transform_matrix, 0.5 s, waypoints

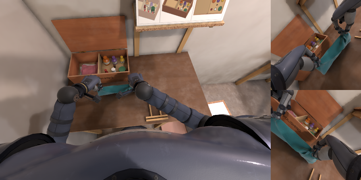R 412 -17 184, 13 3 -99, 97 20 13, 0, tips 15 38 126, 24 53 126, 6 53 126, -10 43 56, -22 42 51. L 403 170 207, 12 -5 -99, -92 36 -13, 0, tips 15 -37 125, 25 -46 124, 6 -50 125, -10 -43 56, -22 -42 51. Base. Head -6 66. Camera 109 -6 782, 41 -4 -91, -10 -100 0
right matrix: -0.200 0.971 0.129 0.412 0.980 0.197 0.034 -0.017 0.007 0.133 -0.991 0.184; gripper: 0.000; thumb: 0.015 0.038 0.126; index: 0.024 0.053 0.126; middle: 0.006 0.053 0.126; ring: -0.010 0.043 0.056; little: -0.022 0.042 0.051
left matrix: -0.368 -0.922 0.118 0.403 -0.930 0.364 -0.054 0.170 0.007 -0.129 -0.992 0.207; gripper: 0.000; thumb: 0.015 -0.037 0.125; index: 0.025 -0.046 0.124; middle: 0.006 -0.050 0.125; ring: -0.010 -0.043 0.056; little: -0.022 -0.042 0.051
base: 0.000 0.000 0.000
head: -0.100 1.149

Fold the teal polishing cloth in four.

right matrix: -0.200 0.975 0.102 0.374 0.980 0.198 0.028 -0.017 0.007 0.105 -0.994 0.150; thumb: 0.016 0.056 0.120; index: 0.022 0.045 0.123; middle: 0.005 0.045 0.122; ring: -0.011 0.043 0.056; little: -0.021 0.042 0.051
left matrix: -0.351 -0.932 0.094 0.367 -0.936 0.349 -0.042 0.169 0.006 -0.102 -0.995 0.176; thumb: 0.017 -0.055 0.120; index: 0.022 -0.040 0.122; middle: 0.006 -0.045 0.123; ring: -0.011 -0.043 0.055; little: -0.021 -0.041 0.051
